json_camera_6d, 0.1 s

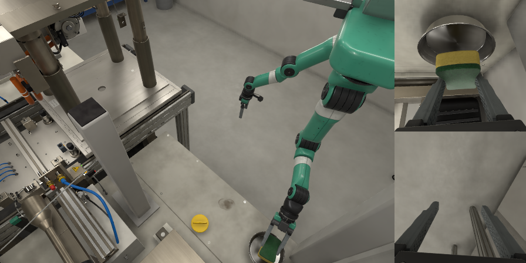R 296 -128 1557, 0 59 81, -48 71 -52, 80. L 292 462 966, -38 91 18, 85 42 -31, 51. Base. Camera 1946, 0 -59 -81
{"right": {"position": [0.296, -0.128, 1.557], "rotation": [0.876, 0.391, -0.282, -0.482, 0.706, -0.519], "gripper": 0.080}, "left": {"position": [0.292, 0.462, 0.966], "rotation": [0.352, -0.034, 0.935, 0.853, 0.422, -0.306], "gripper": 0.051}, "base": [0.000, 0.000, 0.000]}

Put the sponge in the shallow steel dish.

{"right": {"position": [0.296, -0.128, 1.557], "rotation": [0.876, 0.391, -0.282, -0.482, 0.706, -0.519], "gripper": 0.080}, "left": {"position": [0.291, 0.476, 0.986], "rotation": [0.378, -0.093, 0.921, 0.853, 0.421, -0.308], "gripper": 0.050}, "base": [0.000, 0.000, 0.000]}
